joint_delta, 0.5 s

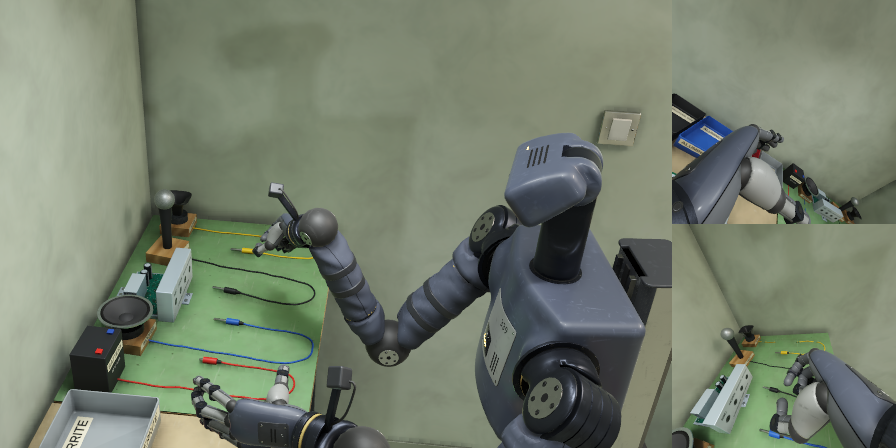R joints 32 4 3 122 136 111 -95, 532 -385 199, 69 -16 -70, -26 -96 -4, 9, tips 17 28 105, 18 62 105, 6 44 73, -10 40 65, -21 39 59. L joints 36 13 18 126 57 -90 70, 525 190 352, 27 -95 -18, -96 -28 0, 96, tips 15 12 123, 21 -106 124, 4 -106 125, -13 -107 122, -28 -104 102. Torso joints 679. Base. Camera 461 1052 1128, -5 -85 -52, -100 3 5

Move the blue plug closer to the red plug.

R442472536400556494503501t501500501i500503503m500500501r500500502l501500501 B500500500
